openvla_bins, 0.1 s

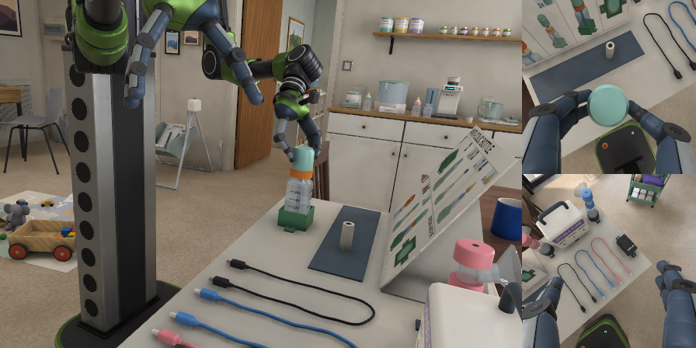R -70 -94 430, 21 97 -15, -83 9 -55, 126, tips 0 -75 146, 12 74 147, -12 74 147. L 95 -45 881, 20 98 -9, -81 12 -57, 42, tips 0 29 144, 12 -30 146, -12 -30 145. Camera 369, 7 -96 -28

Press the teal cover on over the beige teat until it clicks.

128 128 128 128 128 128 255 128 128 128 128 128 128 128 128 128 128 124 127 128 128 128 54 128 128 128 128 128 128 128 128 128
